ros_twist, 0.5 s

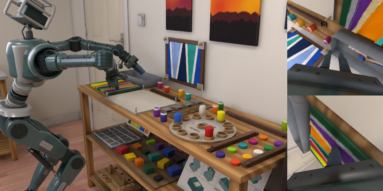R 485 -129 30, 45 46 -77, -54 -55 -64, 0. L 671 -131 102, 60 -40 -70, 10 90 -43, 24. Base. Camera -380 -1786 541, 52 81 -29, 84 -55 -3

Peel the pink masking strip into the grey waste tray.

right_twist: {linear: {x: 0.000, y: 0.000, z: 0.000}, angular: {x: 0.00, y: 0.00, z: 0.00}}
right_gripper: {position: 0.000}
left_twist: {linear: {x: -0.039, y: 0.242, z: 0.052}, angular: {x: 0.79, y: 0.46, z: -0.53}}
left_gripper: {position: 0.024}
cmd_vel: {linear: {x: 0.000, y: 0.000}, angular: {z: 0.000}}
